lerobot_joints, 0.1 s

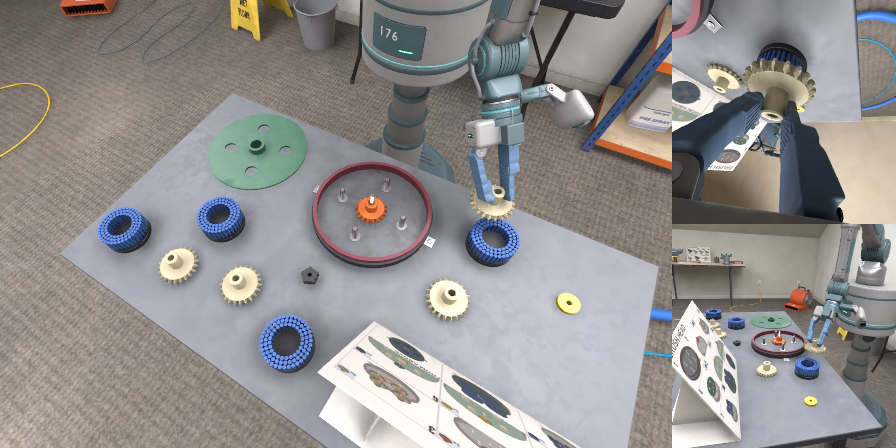R joints -41 52 121 -7 -35 2, 467 402 121, 45 49 -75, -73 69 1, 26. Torso joints 292. Base. Camera 965 369 694, -41 -31 -86, -54 84 -5
{"j1.pos": -41.0, "j2.pos": 52.2, "j3.pos": 121.4, "j4.pos": -6.9, "j5.pos": -35.4, "j6.pos": 1.8, "grip.pos": 29, "t1.pos": 292.1, "forward.pos": 0.0, "left.pos": 0.0, "turn_left.pos": 0.0}

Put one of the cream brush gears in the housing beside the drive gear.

{"j1.pos": -36.2, "j2.pos": 50.6, "j3.pos": 126.8, "j4.pos": -5.9, "j5.pos": -39.2, "j6.pos": 0.7, "grip.pos": 0, "t1.pos": 292.1, "forward.pos": 0.0, "left.pos": 0.0, "turn_left.pos": 0.0}
